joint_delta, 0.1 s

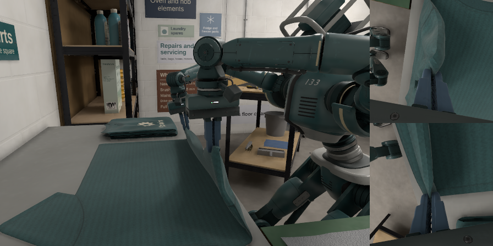R joints 114 38 -119 85 -63 88 -52, 483 -236 870, -21 -2 -98, 98 1 -21, 4. L joints 122 43 -115 82 -65 93 -56, 506 269 960, -5 -1 -100, 100 -1 -5, 4. Torso joints 259. Base. Camera 658 800 1153, -16 -96 -24, -99 16 0

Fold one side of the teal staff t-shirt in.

R478471503438512521470496 L457450503404490493456502 B500500500
